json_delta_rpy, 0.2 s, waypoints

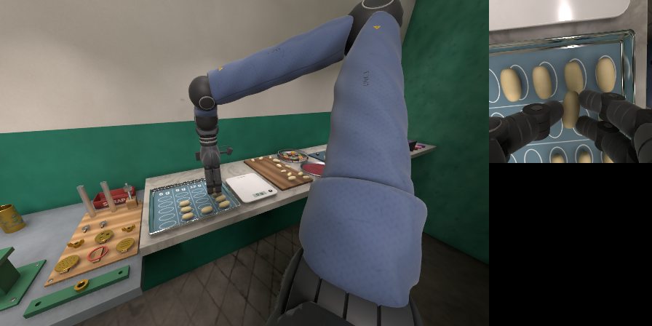R 517 -477 70, 0 -1 -100, -78 62 0, 13, tips 0 -19 177, 15 17 178, -15 17 178. Base. Head -56 22. Camera 104 -84 406, 51 -77 -38, -83 -56 0

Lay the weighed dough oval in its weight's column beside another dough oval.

{"arm": {"position": {"x": 11.3, "y": 34.5, "z": -19.2}, "rotation": {"roll": 0.7, "pitch": -0.1, "yaw": 8.0}, "grip": 0.00, "thumb": {"thumb_x": 0.0, "thumb_y": 3.8, "thumb_z": -1.3}, "index": {"index_x": 0.0, "index_y": -2.4, "index_z": -1.0}, "middle": {"middle_x": 0.0, "middle_y": -3.1, "middle_z": -1.1}}}
